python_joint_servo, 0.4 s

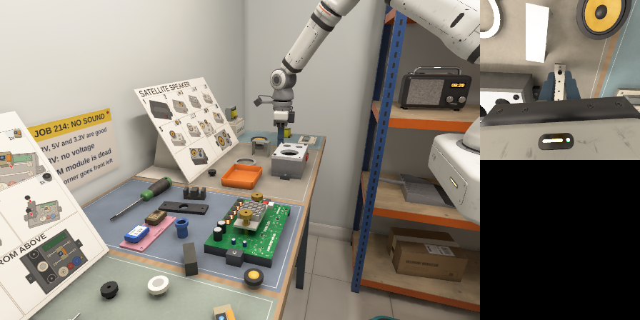R joints 24 50 92 0 38 -32, 600 -236 47, 0 0 -100, 14 -99 0, 16. Torso joints 592. Base. Camera 397 748 357, 32 -88 -35, -94 -34 -1
arm.servo_j([0.414, 0.875, 1.605, 0.006, 0.662, -0.557])
arm.gripper.move(0.016)
torso.move(0.592)
base.move(0.000, 0.000, 0.000)

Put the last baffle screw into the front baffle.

arm.servo_j([0.414, 0.885, 1.603, 0.005, 0.652, -0.553])
